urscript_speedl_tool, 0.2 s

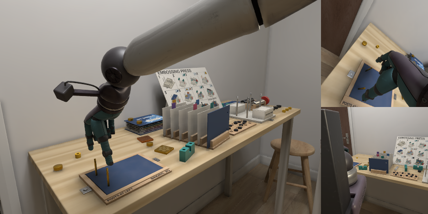R -158 212 473, 0 100 0, -64 0 77, 67, tips 15 -9 124, 15 102 125, 6 44 74, -10 40 66, -21 39 59. Base. Camera 298, -1 21 98, 100 3 0

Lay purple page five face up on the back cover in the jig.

speedl(in_tool([0.003, -0.001, 0.000, 0.00, 0.00, 0.00]), a=5)
rq_move(76)
set_thumb([0.000, 0.000, 0.000])
set_index([0.000, 0.000, 0.000])
set_middle([0.000, 0.000, 0.000])
set_ring([0.000, 0.000, 0.000])
set_little([0.000, 0.000, 0.000])
set_base([0.000, 0.000, 0.00])
